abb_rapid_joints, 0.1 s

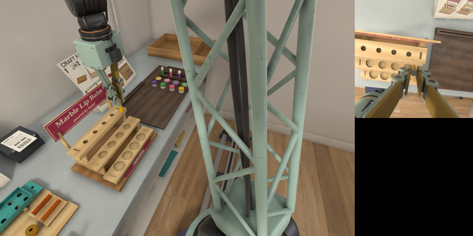R joints -2 16 118 -2 45 -26, 624 8 1018, 1 -2 -100, 49 -87 3, 14. Torso joints 10. Base. Head -38 44. Camera 45 160 1443, 57 -44 -70, -61 -79 0
MoveAbsJ [-1.5,15.8,118.1,-1.9,45.5,-26.4], vmax, fine, tool0;
g_MoveTo 14.5;
Set_torso [9.8];
Set_base [0.0,0.0,0.0];
Set_head [-37.9,44.1];

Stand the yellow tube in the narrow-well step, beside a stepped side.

MoveAbsJ [-6.4,14.8,119.0,0.0,46.2,-23.0], vmax, fine, tool0;
g_MoveTo 0.0;
